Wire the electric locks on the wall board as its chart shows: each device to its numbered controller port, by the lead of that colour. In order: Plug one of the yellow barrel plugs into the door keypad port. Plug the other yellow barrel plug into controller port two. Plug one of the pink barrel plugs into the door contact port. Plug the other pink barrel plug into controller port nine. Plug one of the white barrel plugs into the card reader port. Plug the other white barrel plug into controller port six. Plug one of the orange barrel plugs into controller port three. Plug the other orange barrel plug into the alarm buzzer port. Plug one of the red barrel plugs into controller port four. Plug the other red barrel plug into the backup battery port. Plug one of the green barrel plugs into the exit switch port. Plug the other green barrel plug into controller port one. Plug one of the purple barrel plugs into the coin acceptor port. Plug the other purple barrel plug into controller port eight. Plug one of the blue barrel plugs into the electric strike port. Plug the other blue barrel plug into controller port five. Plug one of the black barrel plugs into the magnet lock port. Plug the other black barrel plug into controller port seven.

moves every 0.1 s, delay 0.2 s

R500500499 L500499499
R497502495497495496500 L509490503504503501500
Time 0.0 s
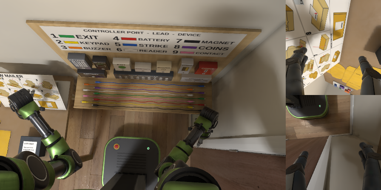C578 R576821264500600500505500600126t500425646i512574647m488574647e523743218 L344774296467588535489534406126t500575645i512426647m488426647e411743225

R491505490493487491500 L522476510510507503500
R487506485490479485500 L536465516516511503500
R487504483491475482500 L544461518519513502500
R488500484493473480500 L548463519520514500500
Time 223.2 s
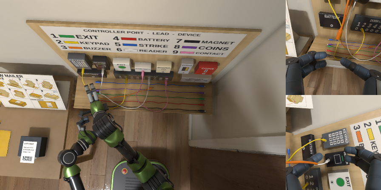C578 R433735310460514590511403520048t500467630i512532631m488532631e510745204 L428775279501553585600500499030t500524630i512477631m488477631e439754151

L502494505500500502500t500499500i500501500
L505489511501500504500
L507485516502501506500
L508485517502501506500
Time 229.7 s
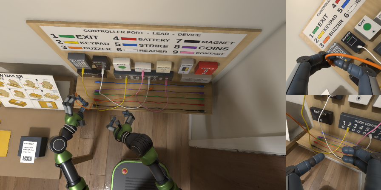C578 R464767283476557578591486538035t500473629i512526630m488526630e537757176 L419731302518461590554581524000t500508627i512498629m488489631e433758170

R476503494 L497445503527491521500
R473504493500501504500t500500501i500500501m500500501 L498444503527489519500m500517488
R473504493500501504500t500501500i500498500m500498500 L499442503525489518500
R473503493500500504500t500499501i500500501m500500501 L499441502523490516500
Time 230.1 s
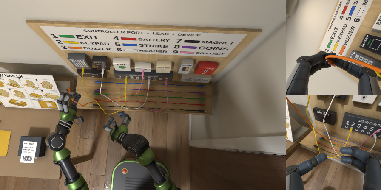C578 R457768282475557578592488538029t500477628i512523630m488523630e536757176 L418713303523440577529579553000t500508627i512498629m488489631e431758174

R473503493500500504500 L500443501519491514500
R473503493501500504500 L500448500516493511500
R473504493501500504500 L501454499513495508500
R473504493501500504500 L500460498510497506500
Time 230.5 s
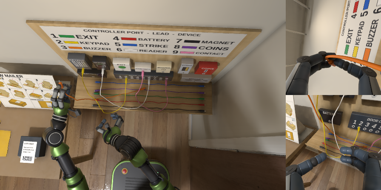C578 R448769280473556578593493537030t500476629i512523631m488523631e533757178 L418693304527428563509568573000t500509627i512498629m488489631e428757182

R473504493500500504500 L501466498507499505500
R473503493500499504500 L501470498505499504500
R473503493500499504500 L501474498504500503500
R475503493500499504500 L501476498503500502500
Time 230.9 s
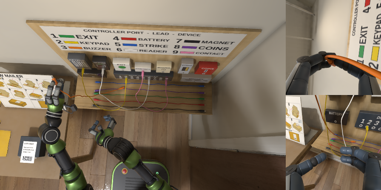C578 R438771278471554579593496537030t500476629i512523631m488523631e531756179 L418681304531424557503561580000t500508627i512498629m488489631e426756188

R482502495 L501477498503500501500
R491501497500500502500 L501477498502500501500t500492497i500501500m500517487
R498500498 L502477498502501501500
L502477497
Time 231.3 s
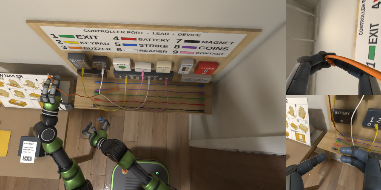C578 R432772276468553579593499538030t500476629i512523631m488523631e528756180 L418674303532423555502558581000t500509627i512498629m488489631e425756191

L501477497501501501500
L501478497501501501500
L501477497t500491494i500502498m500517487
L502477497501500501500
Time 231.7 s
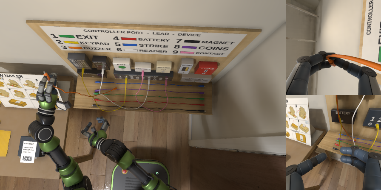C578 R431772276468553579593500537030t500476629i512523631m488523631e528756181 L418667303533422553502557582000t500509629i512498630m488490630e423755195

L502475497501500501500t500490494
L502472497501500501500m500518487
L502465497501500501500
L502458496i500502499
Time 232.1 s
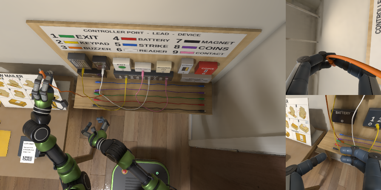C578 R431772276468553579593500538030t500476629i512523631m488523631e528756181 L418658303535422552502556583000t500509628i512498629m488490630e420753202

L502448495502499500500
L502441494502498500500
L502437495502497499500
L503436494502496498500
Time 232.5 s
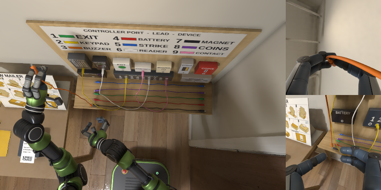C578 R431772276468553579593500538030t500476629i512523631m488523631e528756181 L418645302535421551501555584000t500509628i512498629m488490630e417750209

L503435494502495497500
L503439494502495496500
L502456495502496497500
L502476496
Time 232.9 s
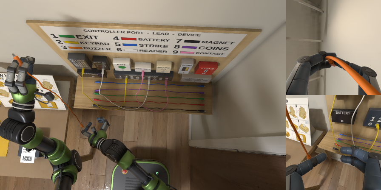C578 R431772276468553579593500537030t500476629i512523631m488523631e528756180 L418621300530419551498553585000t500509628i512498629m488490630e412738229

hold
hold
hold
hold
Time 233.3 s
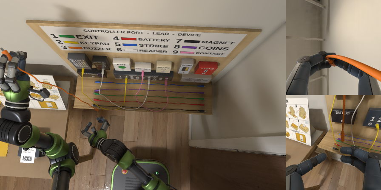C578 R431772276468553579593500538030t500476629i512523631m488523631e528756180 L418615300528418551497552585000t500509628i512498629m488490630e411734233

hold
hold
L502499498
L502499498
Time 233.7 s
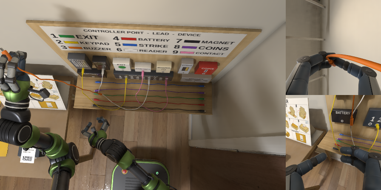C578 R431772276468553579593500538030t500476629i512523631m488523631e528756180 L418615300528418551497552585000t500509628i512498629m488490630e411734233

hold
hold
hold
hold
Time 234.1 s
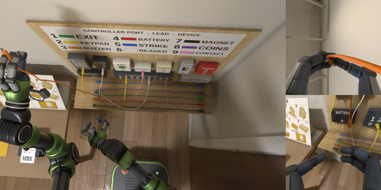C578 R431772276468553579593500538030t500476629i512523631m488523631e528756180 L419615300528418551497552585000t500509628i512498629m488490630e411734233

hold
hold
hold
hold
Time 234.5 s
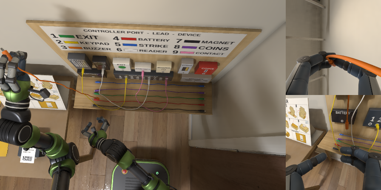C578 R431772276468553579593500538030t500476629i512523631m488523631e528756180 L419615300528418551497552585000t500509628i512498629m488490630e412734233

hold
hold
hold
hold
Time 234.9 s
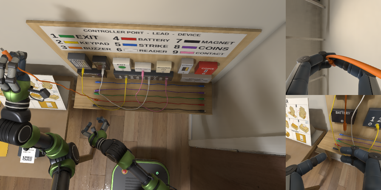C578 R431772276468553579593500538030t500476629i512523631m488523631e528756180 L419615300528418551497552585000t500509628i512498629m488490630e411734233

hold
hold
hold
hold
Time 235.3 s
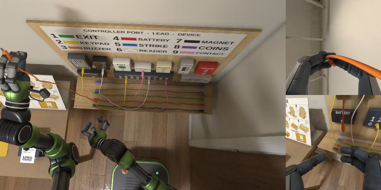C578 R431772276468553579593500538030t500476629i512523631m488523631e528756180 L419615300528418551497552585000t500509628i512498629m488490630e411734233

hold
hold
hold
hold
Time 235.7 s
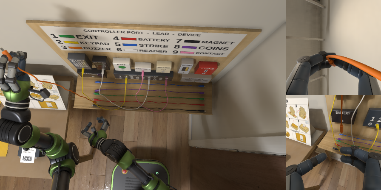C578 R431772276468553579593500538030t500476629i512523631m488523631e528756180 L419615300528418551497552585000t500509628i512498629m488490630e411734233

hold
hold
hold
hold
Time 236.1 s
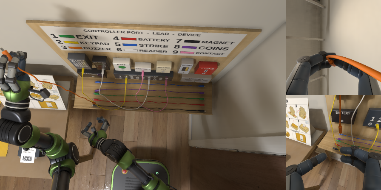C578 R431772276468553579593500538030t500476629i512523631m488523631e528756180 L419615300528418551497552585000t500509628i512498629m488490630e411734233

hold
hold
hold
hold
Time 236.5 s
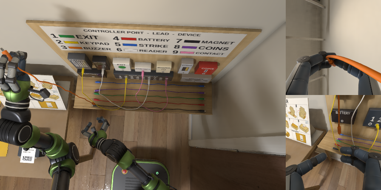C578 R431772276468553579593500538030t500476629i512523631m488523631e528756180 L419615300528418551497552585000t500509628i512498629m488490630e411734233

hold
hold
hold
hold
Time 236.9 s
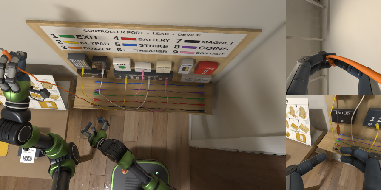C578 R431772276468553579593500538030t500476629i512523631m488523631e528756180 L419615300528418551497552585000t500509628i512498629m488490630e411734233

hold
hold
hold
hold
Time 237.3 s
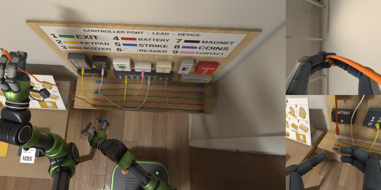C578 R431772276468553579593500538030t500476629i512523631m488523631e528756180 L419615300528418551497552585000t500509628i512498629m488490630e411734233

hold
Lt500489493
hold
hold
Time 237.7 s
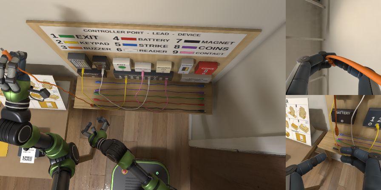C578 R431772276468553579593500538030t500476629i512523631m488523631e528756180 L419615300528418551497552585000t500509628i512498629m488490630e411734233

hold
hold
hold
hold
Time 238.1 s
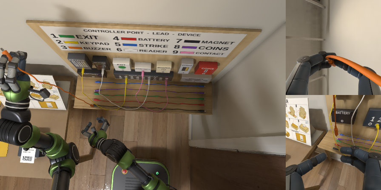C578 R431772276468553579593500538030t500476629i512523631m488523631e528756180 L419615300528418551497552585000t500509628i512498629m488490630e411734233

hold
hold
hold
hold
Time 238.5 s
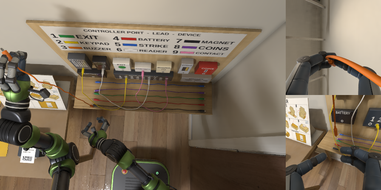C578 R431772276468553579593500538030t500476629i512523631m488523631e528756180 L419615300528418551497552585000t500509628i512498629m488490630e411734233

hold
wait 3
R498498505501500499500t500501500i500499500m500499500
R495498511503500497500t500502499i500498499
R493497516504500496500t500500501i500499500
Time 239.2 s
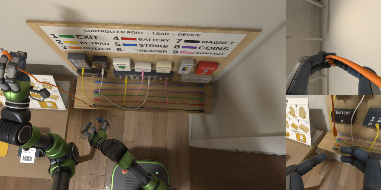C578 R431772276468553579593500538030t500476629i512523631m488523631e528756181 L419615300528418551497552585000t500509628i512498629m488490630e411734233

R492497518504500496500t500500501
R492497518504500496500
R492497517504500496500
R495498511503500497500
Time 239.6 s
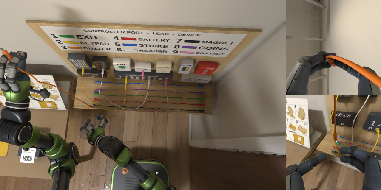C578 R429772282470551581593495537028t500477630i512522631m488522631e523754185 L418615300528418551497552585000t500509628i512498629m488490630e411734233

hold
hold
hold
hold
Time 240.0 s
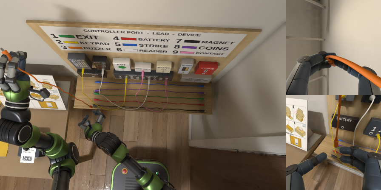C578 R427771285472550582592490537028t500477630i512522631m488522631e521754187 L418615300528418551497552585000t500509628i512498629m488490630e412734233

hold
R501499509500500498500t500501499i500499500m500499500
R501499518500499497500
R499499522500499497500
R498499519500500498500
R496499516
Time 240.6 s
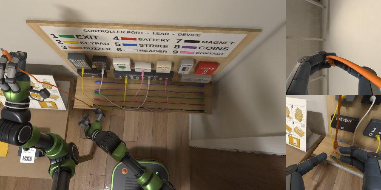C578 R427771288473550582592489537027t500477629i512521631m488522630e520753189 L419615300528418551497552585000t500509628i512498629m488490630e412734233

R496499513
R497498509
hold
hold
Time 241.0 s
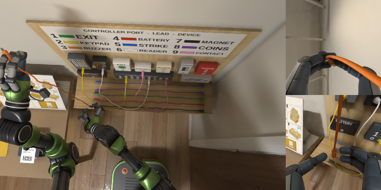C578 R425771295474550582592487537027t500478629i512521631m488521630e517751194 L418615300528418551497552585000t500509628i512498629m488490630e412734233

Rt500504500i500496500m500496500
Ri500495500m500495500
Rt500504500i500495500m500495500
Rt500504500i500495500m500495500
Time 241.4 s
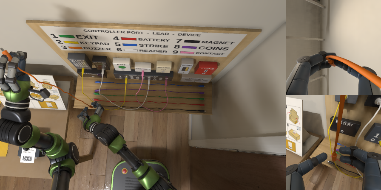C578 R425771296474550582592487537025t500478629i512520631m488521630e516750195 L419615300528418551497552585000t500509628i512498629m488490630e412734233

Rt500504500i500495500m500495500
Rt500504500i500495500m500495500
Rt500504500i500495500m500495500
Rt500504500i500495500m500495500
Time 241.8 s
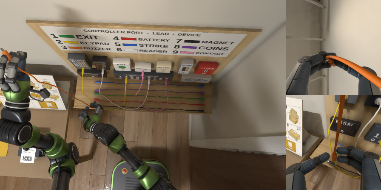C578 R425771296474550582592487537013t500484629i512514631m488514631e516750195 L419615300528418551497552585000t500509628i512498629m488490630e412734233

Rt500504500i500495500m500495500
Rt500502499i500498499m500498499
Rt500508495i500495496m500494496
Rt500513490i500491493m500490493
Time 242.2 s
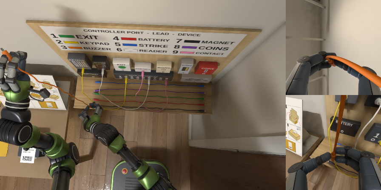C578 R425771296474550582592487537006t500487630i512510631m488510631e516750195 L419615300528418551497552585000t500509628i512498629m488490630e412734233

Rt500514490i500490494m500489493
Rt500513491i500489494m500488493
Rt500511494
hold
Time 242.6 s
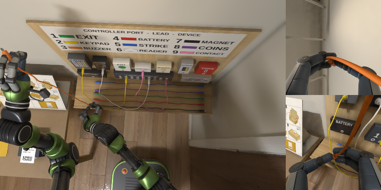C578 R425771296474550582592487537000t500491626i512507629m488510631e516750195 L419615300528418551497552585000t500509628i512498629m488490630e412734233

Rt500508496i500495497m500490494
Rt500507497i500496498m500490495
hold
Ri500495497
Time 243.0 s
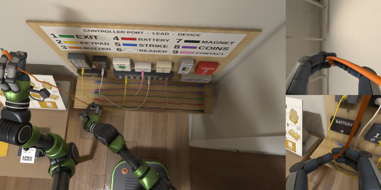C578 R425771296474550582592487537000t500491626i512505629m488510631e516750195 L419615300528418551497552585000t500509628i512498629m488490630e412734233

hold
L506510498499500501500
L512529499497500502500
R508497497505498497500 L518548499494501503500
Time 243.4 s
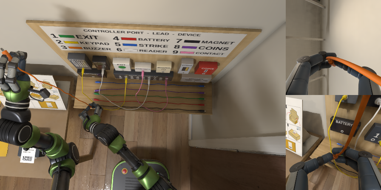C578 R425771296474550582592487537000t500491627i512505629m488510631e516750195 L419616300528418551497552585000t500509628i512498629m488490630e412735233

R520492494514496491500 L521558499493501504500
R532488491522494485500 L523560498493501505500
R538486490526493482500 L523561498493501506500
R540486490527493481500 L523561499493502506500
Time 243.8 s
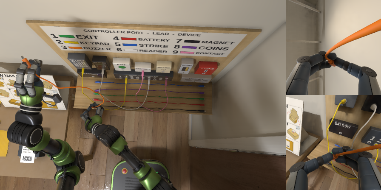C578 R428770295474545586590478538000t500491627i512505629m488510631e517751193 L424631300531423556496557582000t500509628i512498629m488490630e416742224

R541486492527493480500t500509495i500494496m500489494 L522561500493502506500
R543487494526493479500t500508496i500495497m500490494 L522562500493502506500
R546487496525493477500 L522562500493502506500
R550488498524493476500 L522562499493502506500
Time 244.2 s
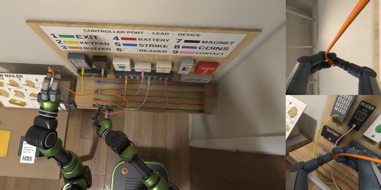C578 R442765293474522594578448534000t500491627i512505629m488510631e527755184 L431652301536430561493563577000t500509628i512498629m488490630e423751208

R554488500523492476500 L522561499493503507500
R556489502522492475500 L522561499493503507500
R558489503522492475500 L522561500493503507500
R558490504521492474500t500508495i500494496m500489494 L522561500493503507500
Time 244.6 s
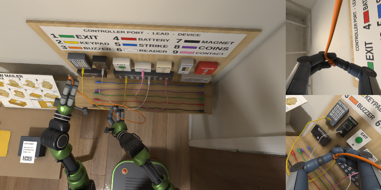C578 R461760293467501594554419520000t500491627i512506629m488510631e538757174 L439676301544439566490570571000t500509628i512498629m488490630e428756189

R559489505520491473500t500508496i500494497 L522561500493503507500
R559489505518491472500t500509495i500493496 L521561499493503507500
R559489505517490472500i500494496 L521561499492503508500
R558489506517490472500i500493496 L521561500492503508500
